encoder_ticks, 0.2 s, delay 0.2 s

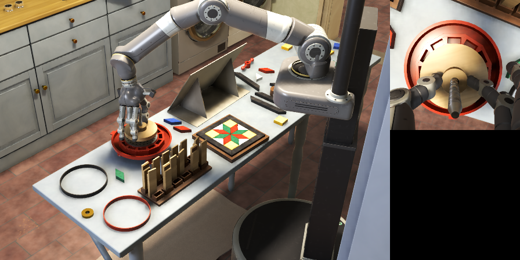R joints -17 62 -5 68 -8 72 -93, 673 176 911, -20 5 -98, 17 99 1, 39, tips 0 -33 176, 30 95 176, 0 29 178, -30 95 176. Torso joints 875. Base. Camera -11 1821 2147, 22 -78 -58, -96 -27 1
1857,2759,1987,2819,1953,2862,990,39,0,-33,176,30,95,176,0,29,178,-30,95,176,875,0,0,2048

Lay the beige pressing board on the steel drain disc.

1859,2762,1988,2821,1957,2852,992,24,0,-18,171,30,95,176,0,5,170,-30,95,176,875,0,0,2048
